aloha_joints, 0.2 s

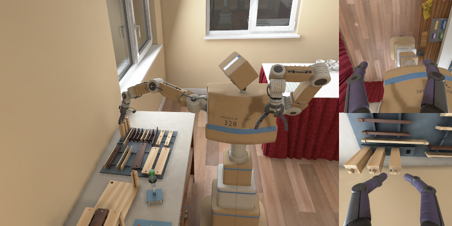R joints 60 123 -135 48 -10 39 59, -186 -852 165, 0 -35 -94, 100 -5 2, 38, tips 0 -27 146, 0 27 147. L joints 152 17 -94 108 -84 60 -87, 251 132 438, 0 0 -100, 0 -100 0, 126, tips 0 75 146, 0 -74 147. Torso joints 533. Base. Camera 1533 -145 1271, -85 -17 -50, -16 99 -6
[2.646, 0.289, -1.644, 1.881, -1.462, 1.039, -1.526, 1.00, 0.000, 0.075, 0.146, 0.000, -0.074, 0.147, 1.042, 2.143, -2.362, 0.845, -0.181, 0.686, 1.023, 0.30, 0.000, -0.027, 0.146, 0.000, 0.027, 0.147, 0.533, 0.000, 0.000, 0.000]

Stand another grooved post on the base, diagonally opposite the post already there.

[2.646, 0.288, -1.644, 1.881, -1.462, 1.039, -1.526, 1.00, 0.000, 0.075, 0.146, 0.000, -0.074, 0.147, 1.103, 2.115, -2.405, 0.828, -0.193, 0.658, 1.024, 0.30, 0.000, -0.027, 0.146, 0.000, 0.027, 0.147, 0.533, 0.000, 0.000, 0.000]
